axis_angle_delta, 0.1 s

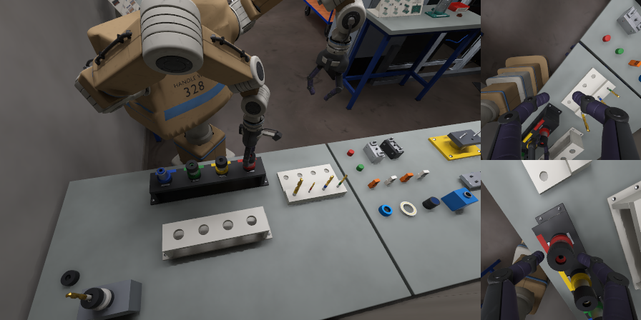R 326 -62 154, -1 0 -100, 31 -95 0, 49, tips 0 -33 146, 0 32 147. L 418 210 291, 0 0 -100, 100 -3 0, 33, tips 0 25 146, 0 -25 147. Base. Camera 554 -449 738, -34 49 -81, 81 59 2

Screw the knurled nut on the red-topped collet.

right position: 0.0 -0.1 0.0; rotation: 0.01 -0.01 1.00 26.5; gripper: 5.0; thumb: 0.0 -0.1 0.0; index: 0.0 0.0 0.0
left position: 0.0 0.0 0.0; gripper: 3.4; thumb: 0.0 0.1 0.0; index: 0.0 -0.1 0.0
base: 0.0 0.0 0.0
